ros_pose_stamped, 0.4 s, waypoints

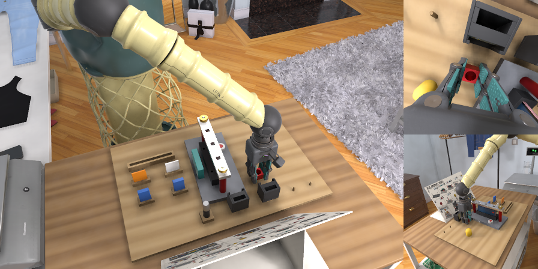R 806 83 47, 0 0 -100, -25 -97 0, 27. Base. Camera 1250 -379 894, -59 35 -73, 55 83 -4
pose: {position: {x: 0.8061, y: 0.0833, z: 0.0473}, orientation: {x: 0.992, y: -0.127, z: -0.001, w: 0.002}}
gripper: {position: 0.0270}
base: {forward: 0.0000, left: 0.0000, turn_left: 0.000}

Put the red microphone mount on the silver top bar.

pose: {position: {x: 0.8049, y: 0.0817, z: 0.0734}, orientation: {x: 0.992, y: -0.126, z: -0.001, w: 0.003}}
gripper: {position: 0.0005}
base: {forward: -0.0001, left: 0.0000, turn_left: 0.000}
